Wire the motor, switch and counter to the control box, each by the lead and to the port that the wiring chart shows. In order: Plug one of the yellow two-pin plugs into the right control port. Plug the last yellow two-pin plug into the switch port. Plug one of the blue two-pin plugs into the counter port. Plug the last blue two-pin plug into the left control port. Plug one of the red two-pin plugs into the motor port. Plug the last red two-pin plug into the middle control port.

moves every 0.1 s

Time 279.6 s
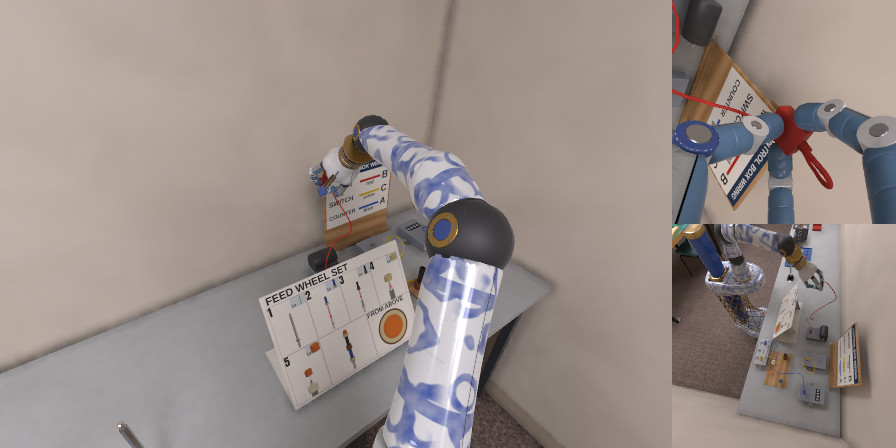C534 R495600440461571559460430559015t500491644i517507645m482507645e540559325 E467535

B486478500
B484475500
B482472500
B480469500
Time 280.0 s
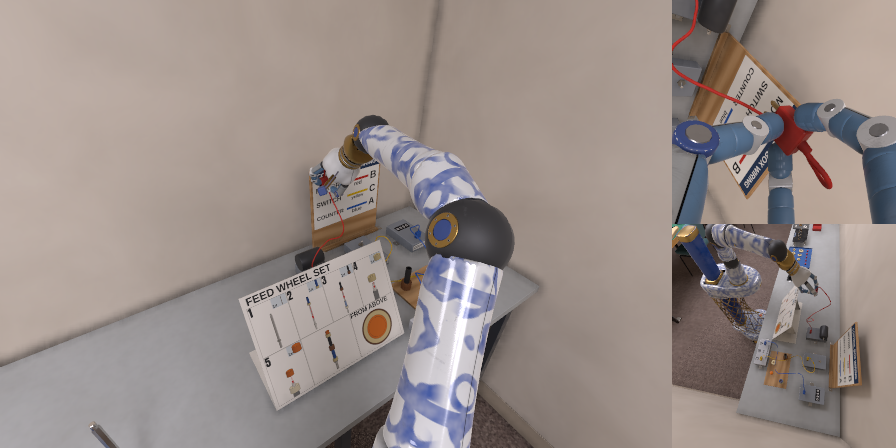C534 R494600440461571559460430559015t500491644i517507645m482507645e542559325 E467535

B478465500
B477463500
B475461500
B474460500
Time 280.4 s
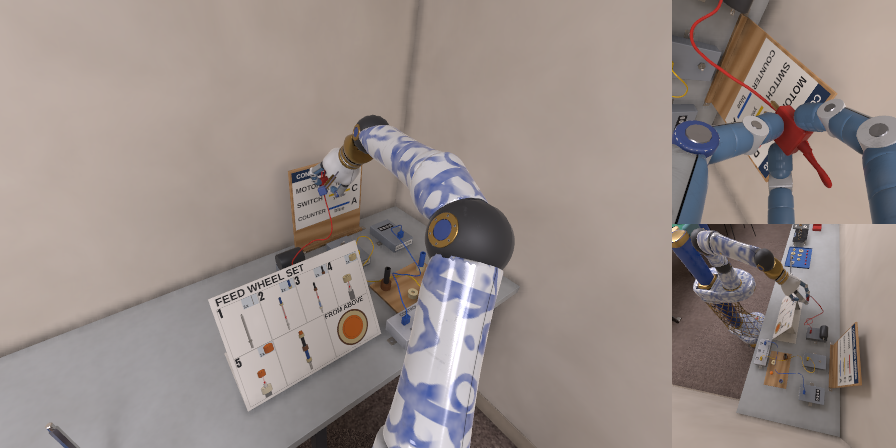C534 R495600440461571559460430559015t500491644i517507645m482507645e540559325 E467535

B474459500
B474459500
B474459500
B474460499
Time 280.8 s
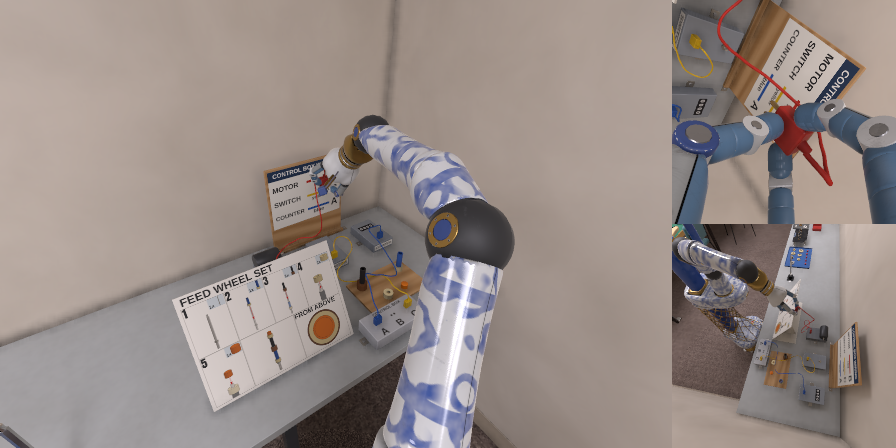C534 R494600440461571559460430559015t500491644i517507645m482507645e540559325 E467535

B475460500
B476462500
B477464500
B478466500
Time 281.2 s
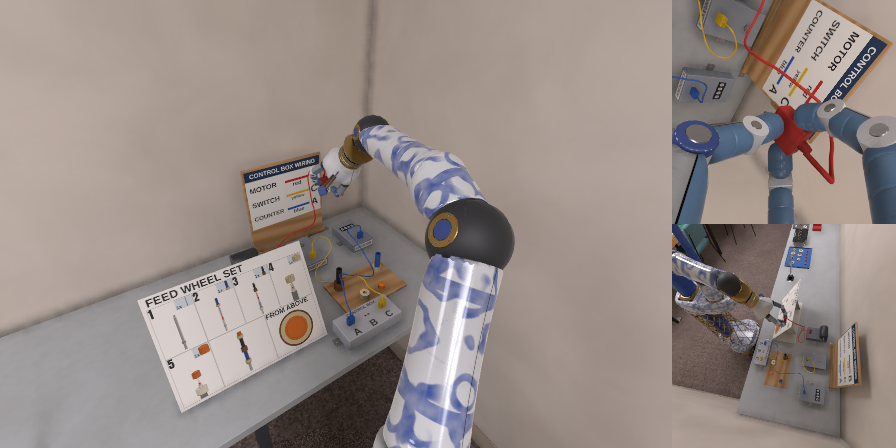C534 R494600440461571559460430559015t500491644i517507645m482507645e540559325 E467535

B481469500
B483472500
B485476500
B486479500
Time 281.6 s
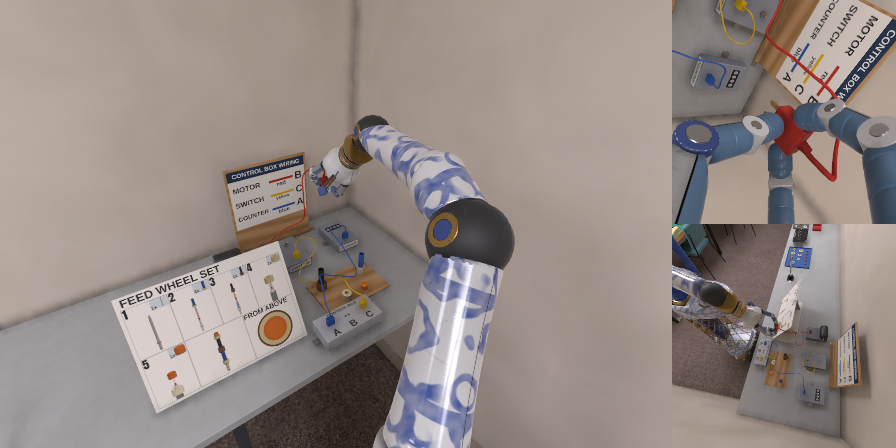C534 R494600440461571559460430559015t500491644i517507645m482507645e540559325 E467535

B489483500
B492487500
B495492500
hold
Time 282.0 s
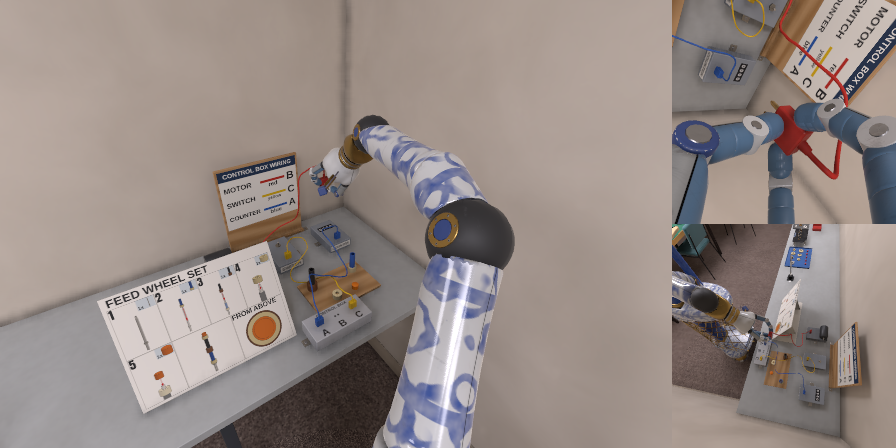C534 R494600440461571559460430559015t500491644i517507645m482507645e540559325 E467535

hold
hold
hold
hold
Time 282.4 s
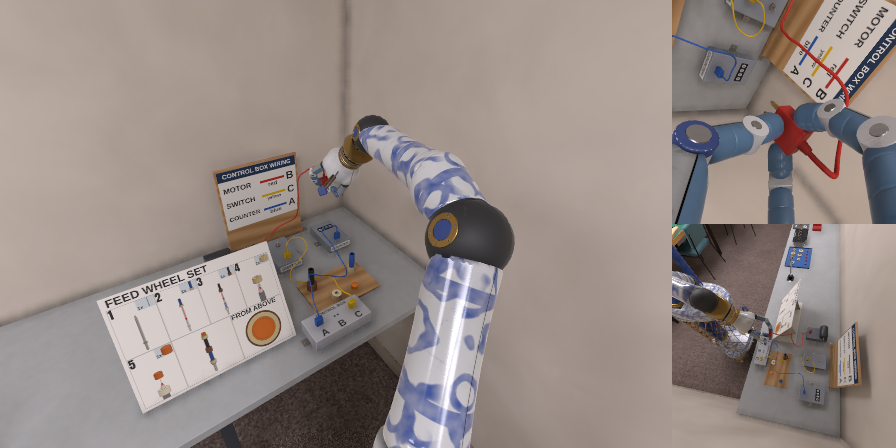C534 R494600440461571559460430559015t500491644i517507645m482507645e540559325 E467535

hold
hold
R501504497500502500500
R503510493500504500500
R507518486501507500500
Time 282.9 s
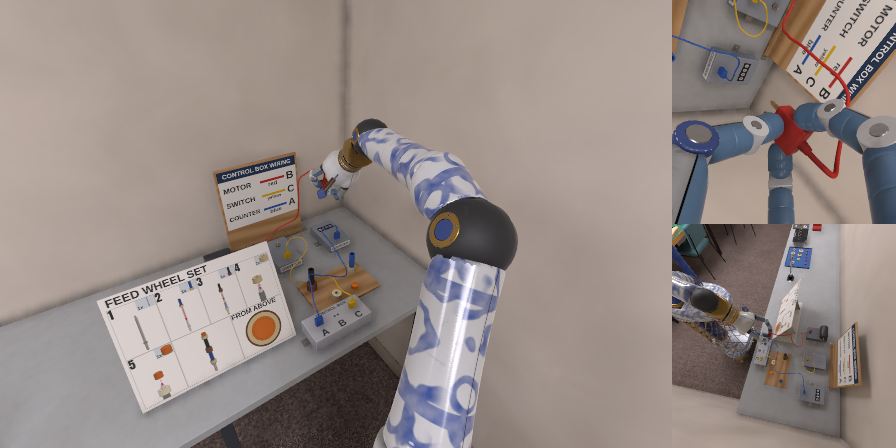C534 R495602439463571560462430560015t500491644i517507645m482507645e540557323 E467535

R510527480501511500500
R511535474502513500500
R512541471502514500500
R512544472502512500500
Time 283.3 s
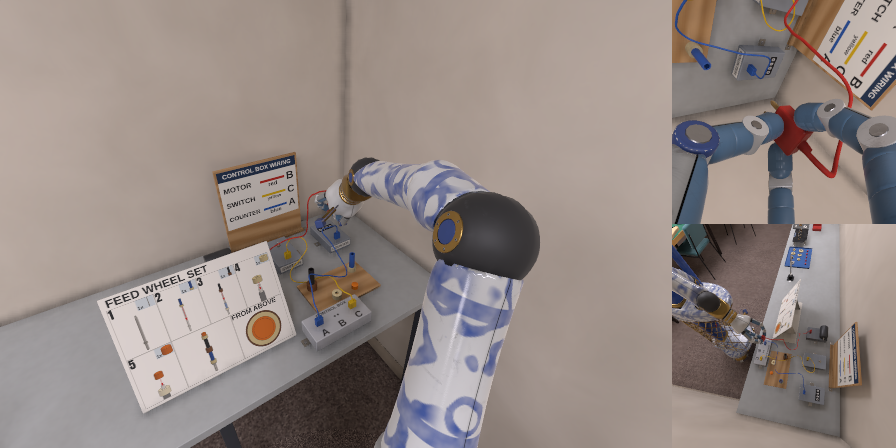C534 R500617429474569567473428564015t500491644i517507645m482507645e537549312 E467535

R509545475501508500500
R507546480501502500500
R505546483500498500500
R503547485499496500500
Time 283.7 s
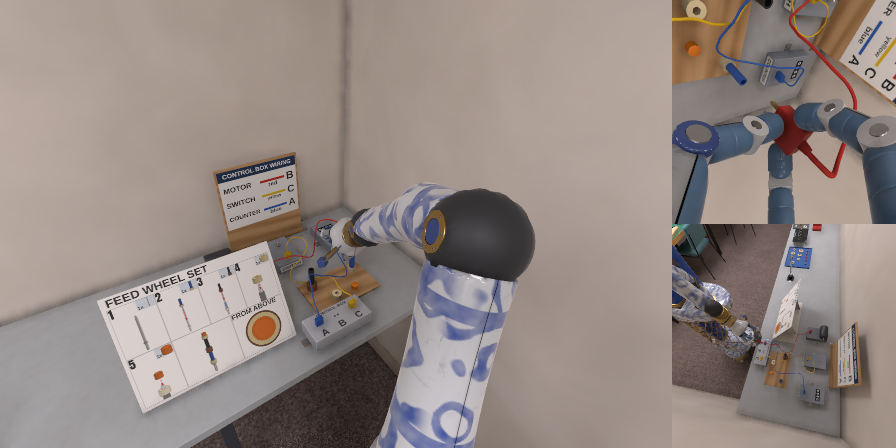C534 R503636420477568570477426564015t500491644i517507645m482507645e535548311 E467535

R501547485499495499500
R502548485500495499500
R502547486500495500500
R502545488500494500500
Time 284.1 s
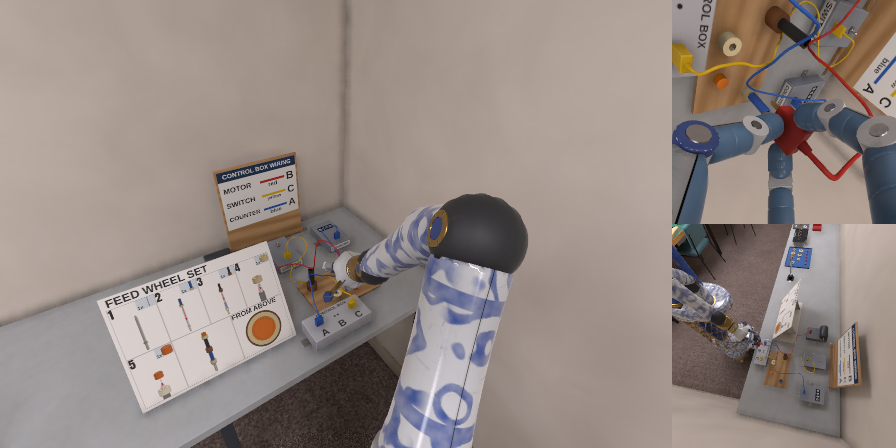C534 R504656414472568568472426562015t500491644i517507645m482507645e539554319 E467535

R502543489499494500500
R501540493499494500500
R500537497500494500500
R500534500500494500500
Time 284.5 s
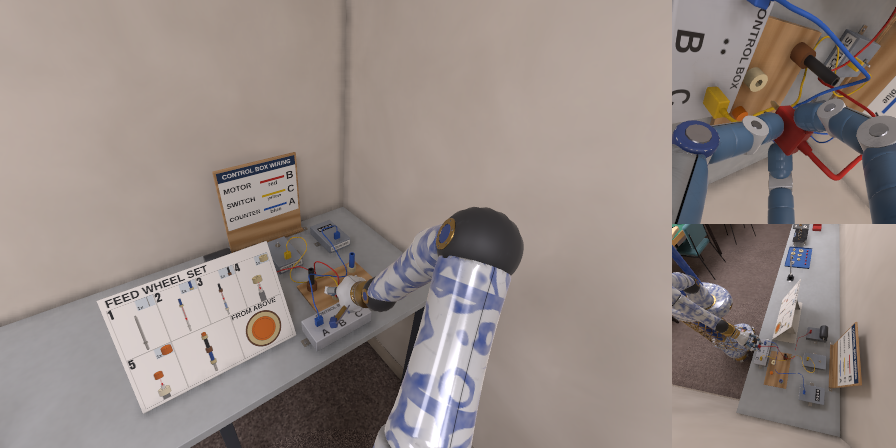C534 R503674410466568565467427559015t500491644i517507645m482507645e546564329 E467535

R499531501500494500500
R499527502500495499500
R500523502500496499500
R499516501500497500500
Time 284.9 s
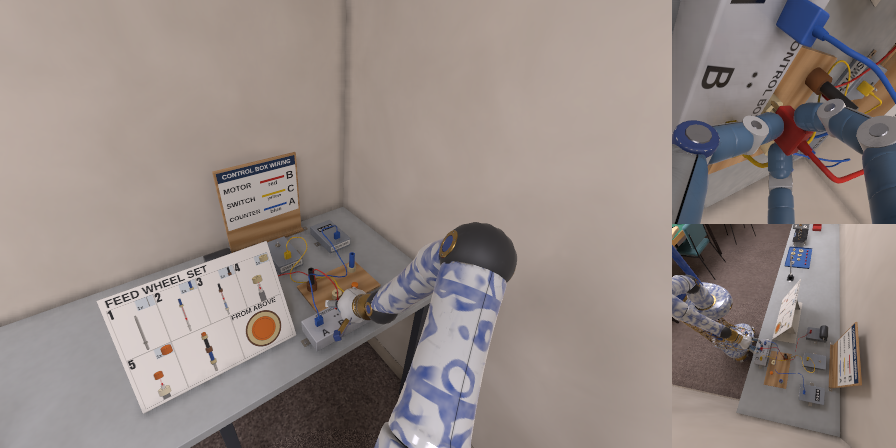C534 R503686411461568562462427557015t500491644i517507645m482507645e550574335 E467535

R500509501500498500500
R500504500500499500500
hold
hold
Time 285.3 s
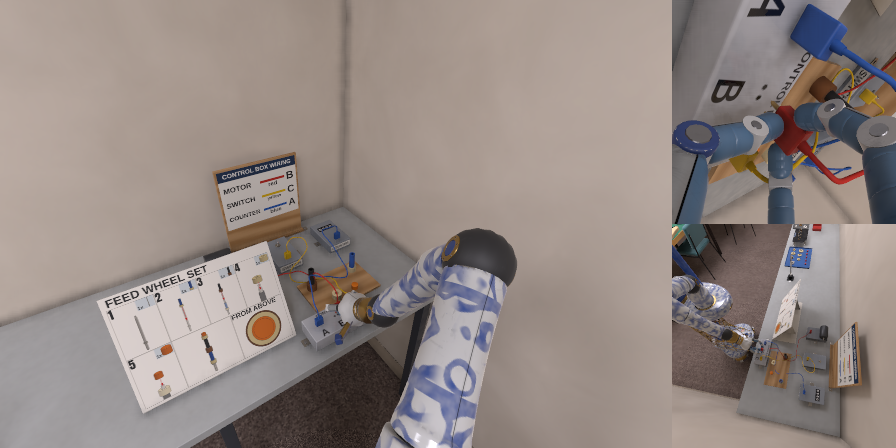C534 R503688411460568562461427556015t500491644i517507645m482507645e552577336 E467535

hold
R499502501
R498504502499500500500
R498505503
R498505502499500500500
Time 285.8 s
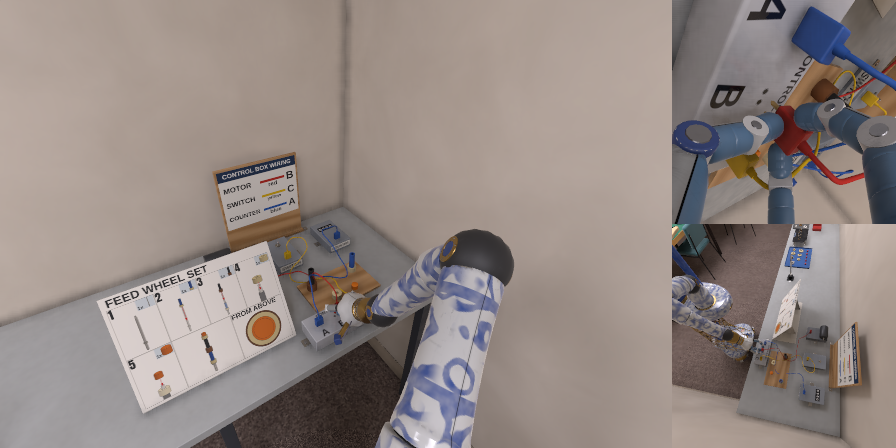C534 R502690412460568561461427556015t500491644i517507645m482507645e551578337 E467535

R498505501
R499505500
R500505500
R500504500
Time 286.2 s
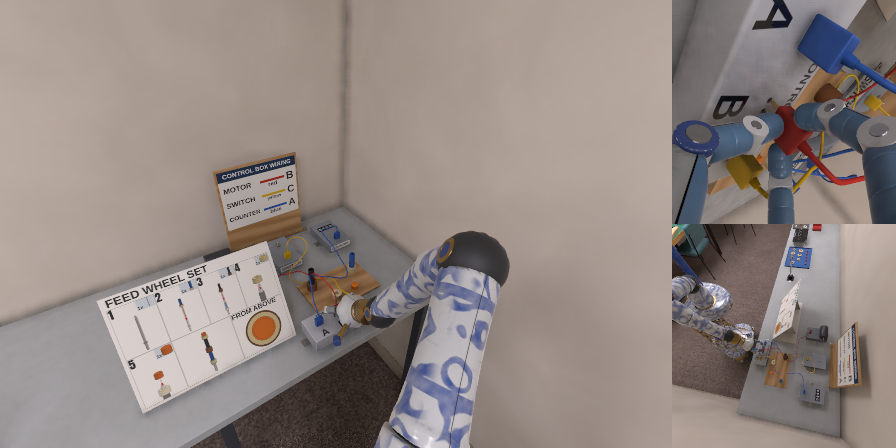C534 R502692412460569560461427557015t500491644i517507645m482507645e551580339 E467535

R500504500
R500504500
hold
hold
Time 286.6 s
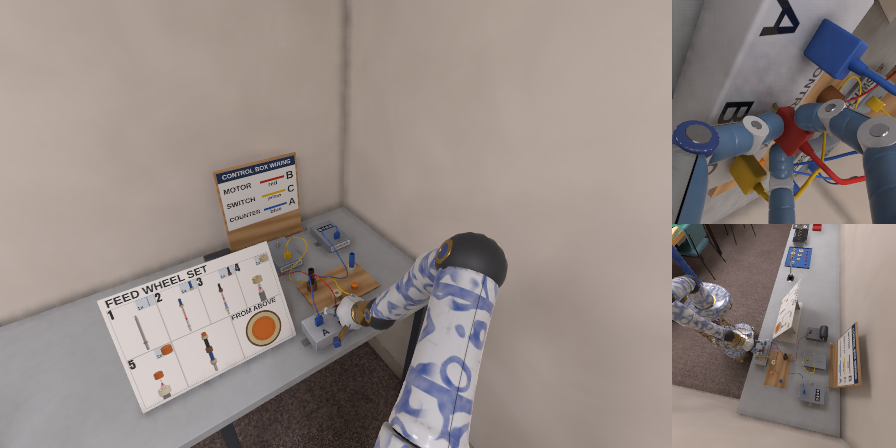C534 R502693412460569561461427557015t500491644i517508645m482508645e551581339 E467535

hold
Rt500505498i475492485m525492486
Rt500512494i468488477m532488478
R500502501m532487478
R500503501i468488477m532488477
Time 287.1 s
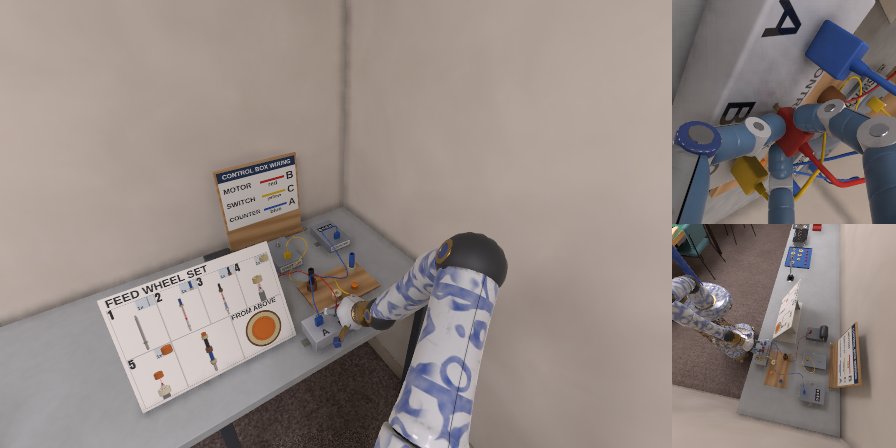C534 R502693412460569561461427557013t500493644i516507644m483507644e551581339 E467535

R499505502i468488478
R499508502i469489479m532489478
R499509502t500509495m532489479
R499512502
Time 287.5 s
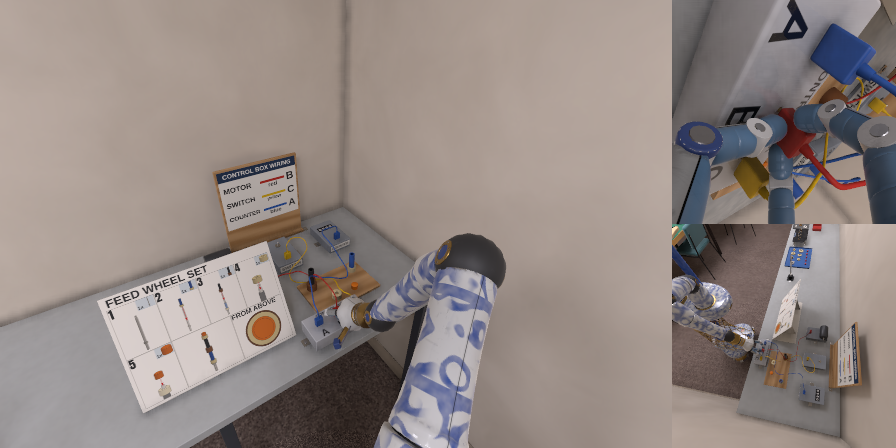C534 R502694413460569561461427557012t500494643i516508644m483507644e551582340 E467535

hold
Rt500514490i473486483m527487483
hold
hold
R498505503498500499500t500512493i472486482
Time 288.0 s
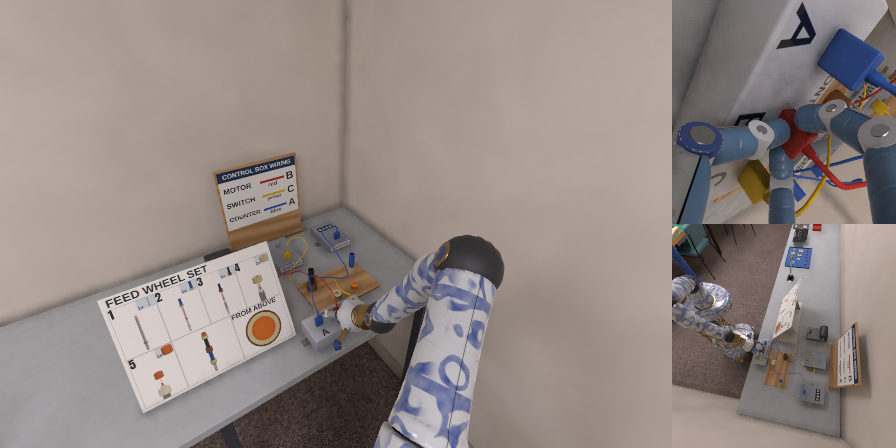C534 R502696412460568561461427556011t500496641i516508645m483508644e551583341 E467535

R498505503497500499500
R498505503497500499500
hold
R499502502t500510493i472486481m528487482
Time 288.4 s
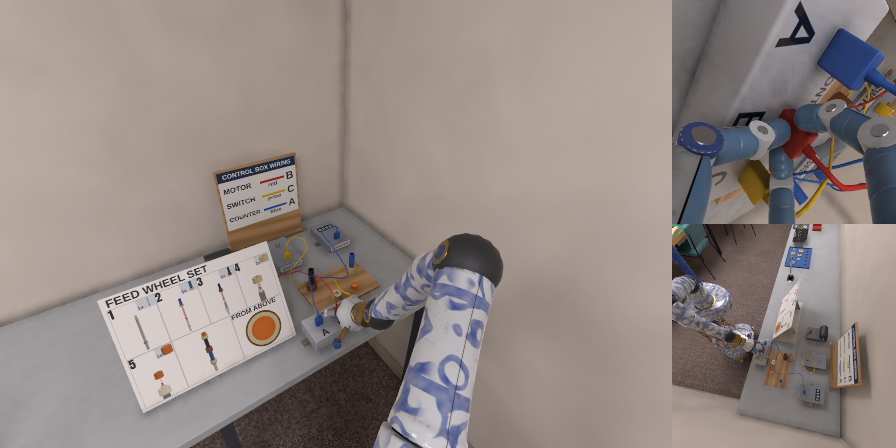C534 R502696413461571559460429559011t500496641i516508645m483508644e550582341 E467535

R500499501
R500497501
R500497501
R500497501i471489481m528489482
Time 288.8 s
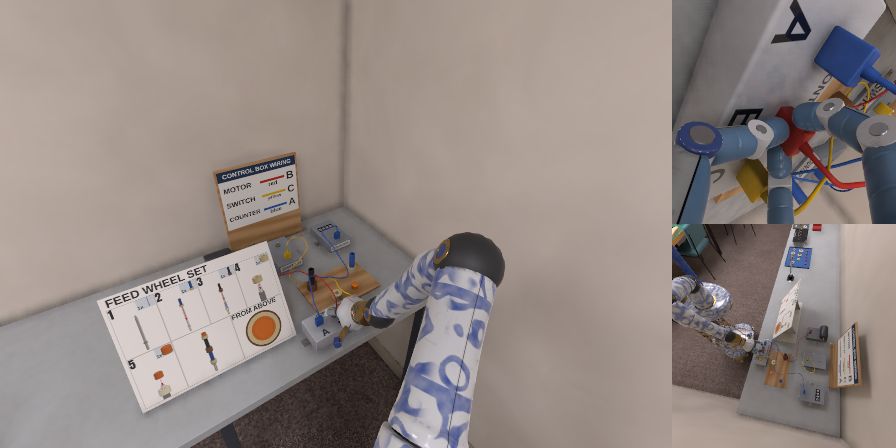C534 R502695412461571558460430559011t500495642i517506645m483506644e550581340 E467535

hold
R500498500
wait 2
R500499500
R500501500t500509495i478491487m522491488
Rt500503499i492497497m508497497
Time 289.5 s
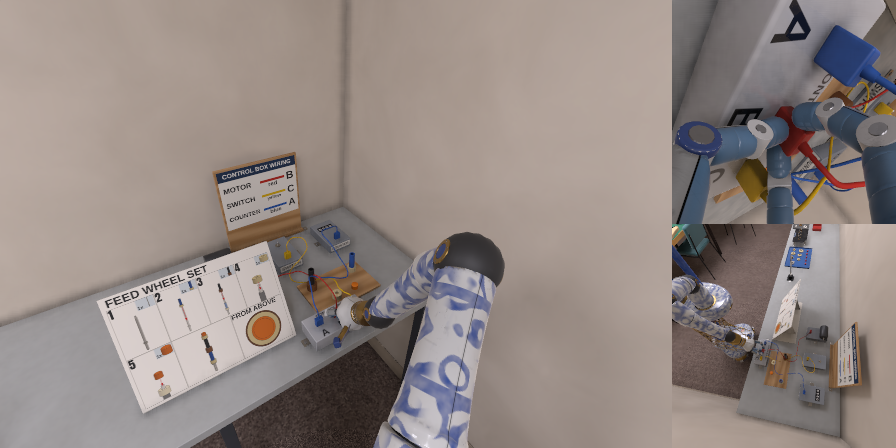C534 R502695412461571558460430559011t500495641i517506645m483506644e550581340 E467535

Rt500499500i501500500m499500500
Rt500498500
Rt500497500i501501499m499501499
Rt500497500i501501499m499501499
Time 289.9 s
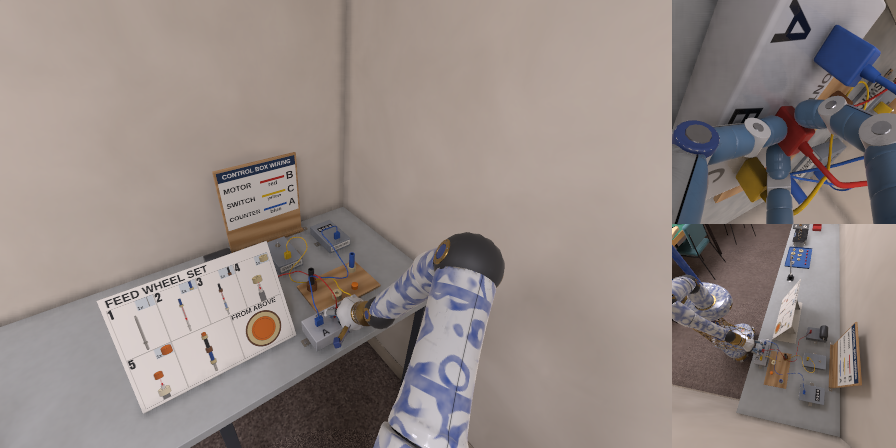C534 R502695412461571558460430559015t500493642i519506645m481506645e550581340 E467535

Rt500490502i504504500m495504500
Rt500486503i506507501m494507501
Rt500486504m495506502
Rt500485505i502504502m499504502
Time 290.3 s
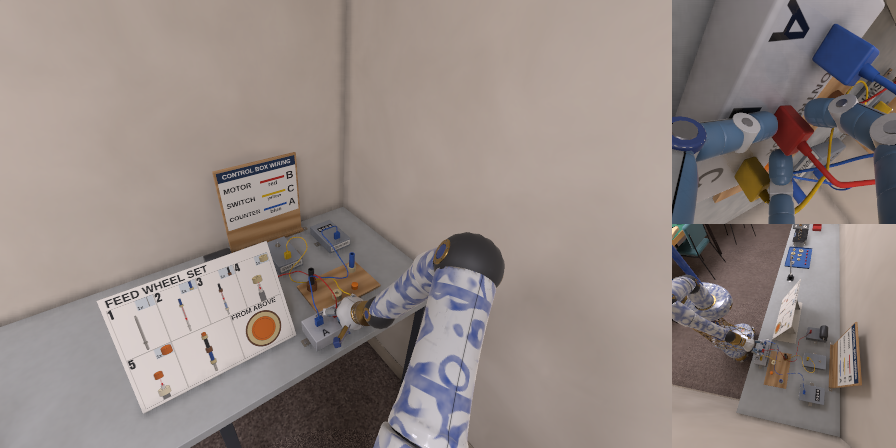C534 R502695412461571559460429559029t500486642i524512645m476512645e550581340 E467535

Rt500484505i499501501m501501501
Rt500482506
Rt500480506
Rt500478506m501500500
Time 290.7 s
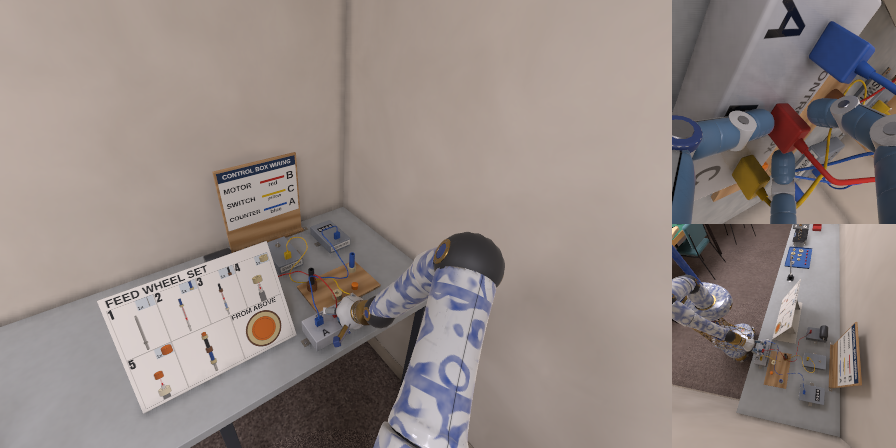C534 R502694413461571559460429558031t500483643i523513646m476513646e550581340 E467535

Rt500476507
R501504498t500472506i502501500m499501500
R502503497t500468506i503502500m497502500
R503500495t500467505i503502500
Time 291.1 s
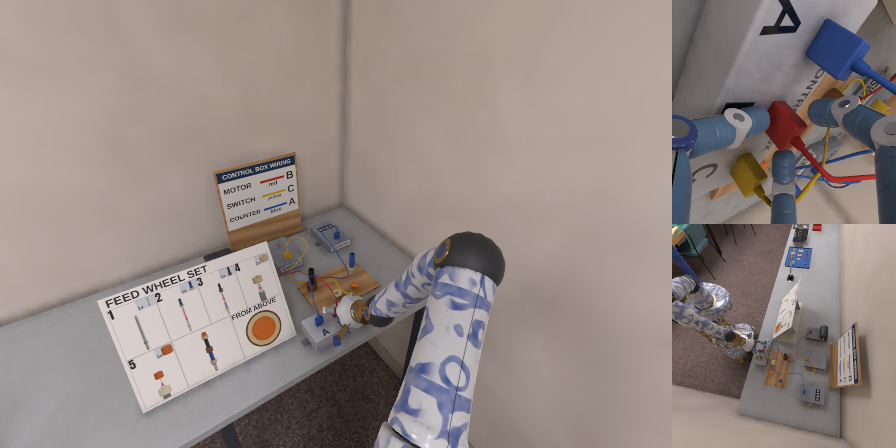C534 R502693413461570559460429558035t500479644i524514646m476514646e550581340 E467535

R505495492t500466505
R507488490t500468504
R508479488t500473503
R509470487
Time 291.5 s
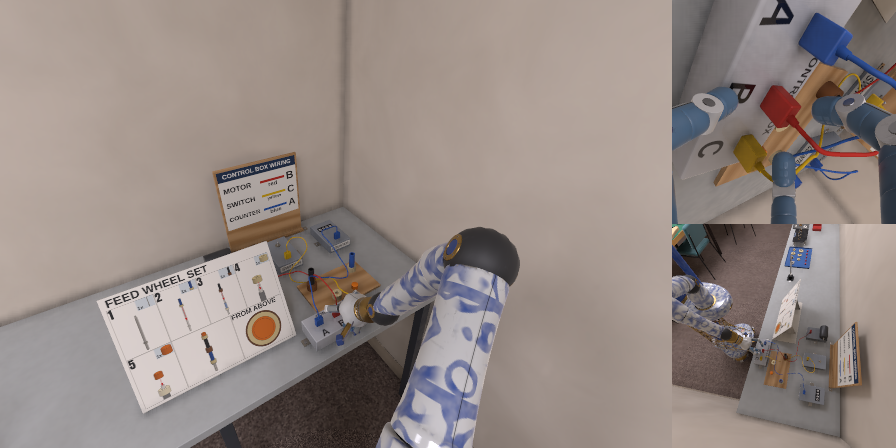C534 R504687409461571558460430559057t500450648i526515646m474515647e552575334 E467535

R507459490t500505501
R505453492t500521499
R503449496t500523498
R501448500499499501500
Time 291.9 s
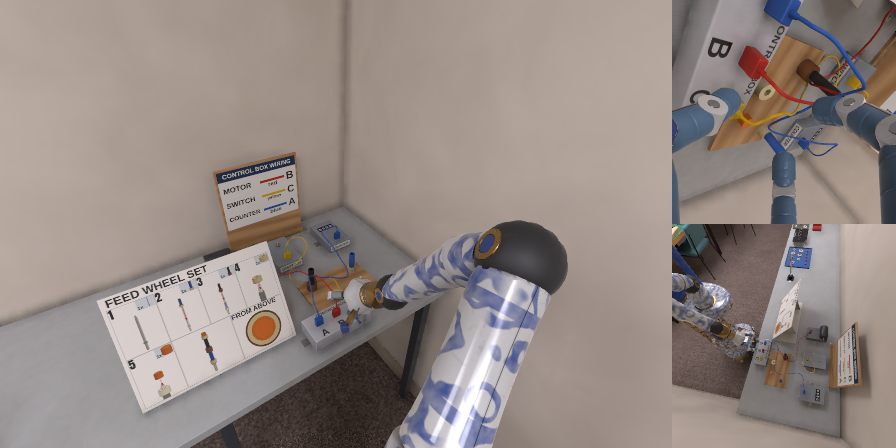C534 R507668405461571559460430559049t500463648i526515646m474515647e556563321 E467535

R503451503497497504500t500507499
R507457507494495506500t500499500i504502500m496502500
R514463512491492509500t500492500i508505500m492505500
R517469515489489513500t500486500i513507500m487508500
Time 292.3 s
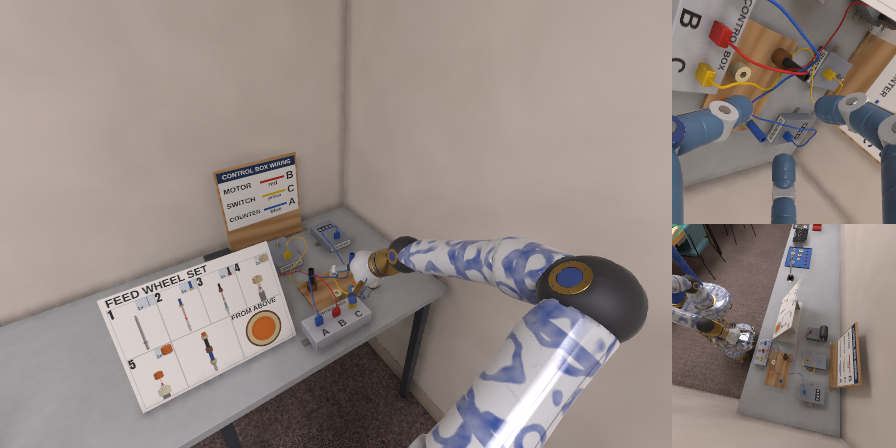C534 R508651407455573552460432561048t500468647i528516647m472516647e574572312 E467535

R520474518488486516500t500483500i515509500m485509500
R521477519487485518500t500482500i516509500m484509500
R521479519487485519500t500484500i515509500m485509500
R520480519488486518500
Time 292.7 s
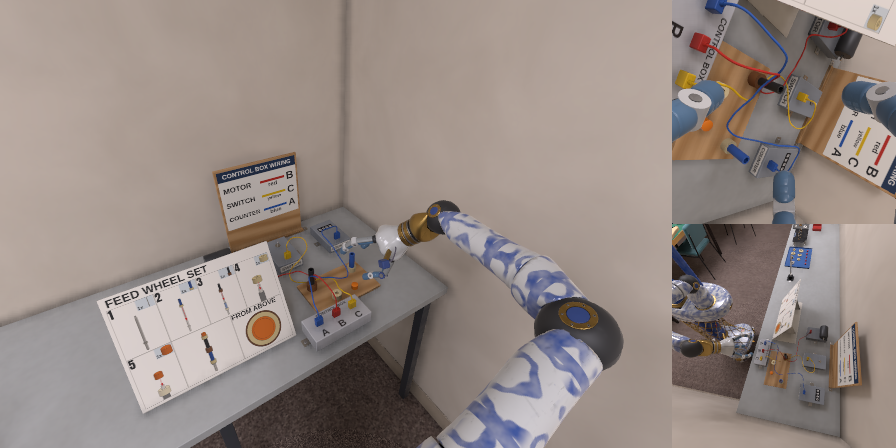C534 R518639415429566525463435567092t500445647i547527647m453527647e582596321 E467535

R518482517490488517500
R514485514492490515500
R510489509494493511500m499500500
R505494506496495507500
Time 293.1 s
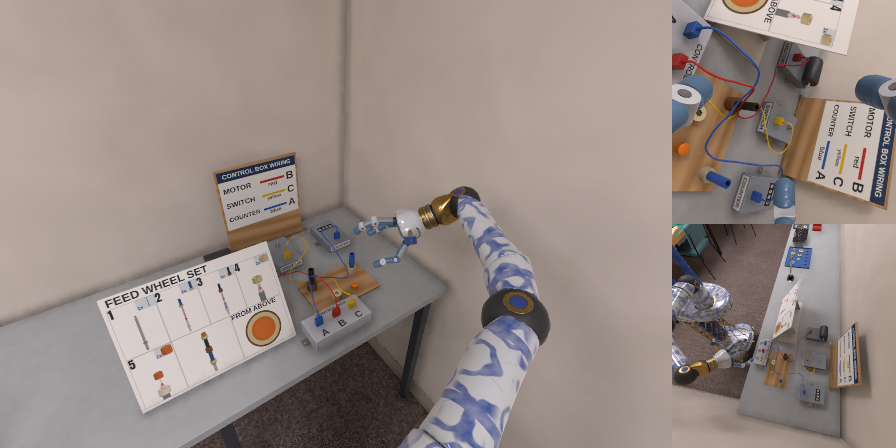C534 R524632420415552507467436570104t500440647i552530647m448530647e571606336 E467535

R502497502
hold
hold
hold
